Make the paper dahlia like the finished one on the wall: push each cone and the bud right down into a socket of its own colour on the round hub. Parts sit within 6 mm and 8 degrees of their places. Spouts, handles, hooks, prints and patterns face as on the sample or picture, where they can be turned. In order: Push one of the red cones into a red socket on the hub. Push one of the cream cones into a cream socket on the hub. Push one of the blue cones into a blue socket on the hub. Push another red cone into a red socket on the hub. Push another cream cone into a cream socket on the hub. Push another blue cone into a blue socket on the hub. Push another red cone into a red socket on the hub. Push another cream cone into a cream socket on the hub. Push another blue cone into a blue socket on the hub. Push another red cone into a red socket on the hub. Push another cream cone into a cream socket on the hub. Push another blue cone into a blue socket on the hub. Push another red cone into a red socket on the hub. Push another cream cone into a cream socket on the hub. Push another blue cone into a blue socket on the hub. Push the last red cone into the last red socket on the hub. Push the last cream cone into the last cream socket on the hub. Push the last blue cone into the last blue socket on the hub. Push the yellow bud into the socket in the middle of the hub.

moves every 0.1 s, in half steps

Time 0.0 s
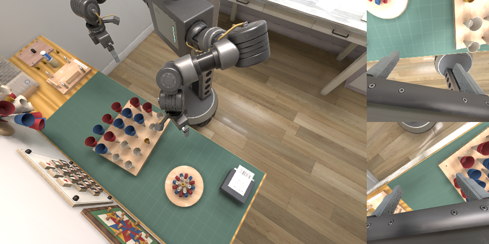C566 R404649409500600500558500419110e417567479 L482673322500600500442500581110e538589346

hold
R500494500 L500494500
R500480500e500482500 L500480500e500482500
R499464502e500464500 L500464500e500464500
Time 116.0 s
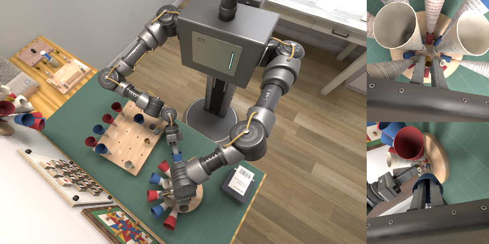C566 R478706291513550414502586550010e405658376 L483713256490599500498500600014e540628289

R503510484
R504510482
R503510484
R502508486
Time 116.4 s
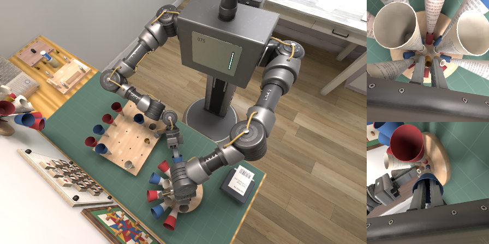C566 R478708288513550414502586550010e407659375 L483713256490599500498500600014e540628289

R501506487
R501506487
R502506481
R503508477
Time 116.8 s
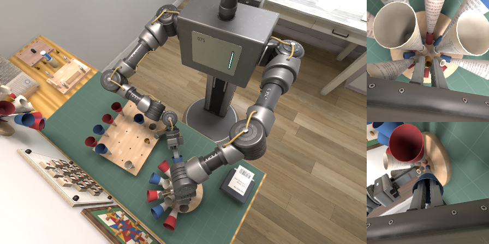C566 R478708288514550414502586550010e408659374 L483713256490599499498501600014e540628289

R503510473
R502512470
R503514469
R503516469
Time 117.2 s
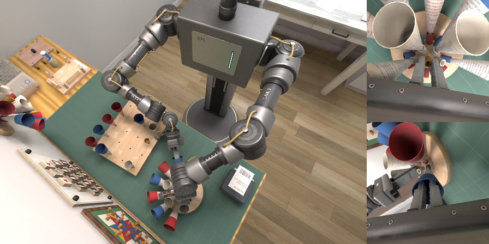C566 R479708286514550414502586550009e408659373 L483713255490599498497502600014e540628289

hold
hold
R499510482e508498491
R497508492
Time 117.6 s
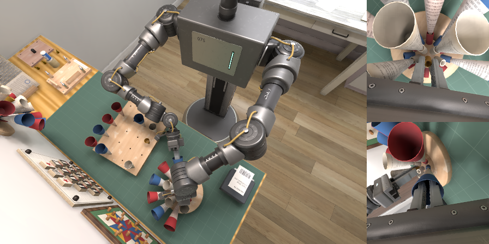C566 R479708286514549414502586550009e409659373 L483713255490599498497502600014e540628289

R497504501
R497500507500502500497
R496498509
R496498509 L497502507
